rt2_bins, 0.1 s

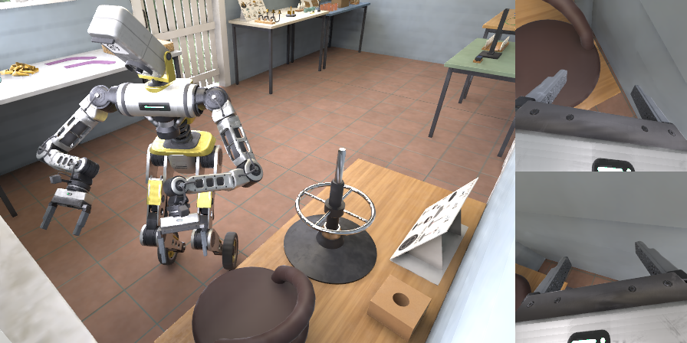R 516 -201 385, 84 -12 -53, -14 -99 0, 110. L 548 202 338, 60 20 -77, 31 -95 1, 110. Base. Camera 1189 515 1094, -82 -11 -56, -11 99 -3

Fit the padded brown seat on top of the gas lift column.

0 128 128 128 128 128 128 0 128 128 128 128 128 128 0 135 128 141
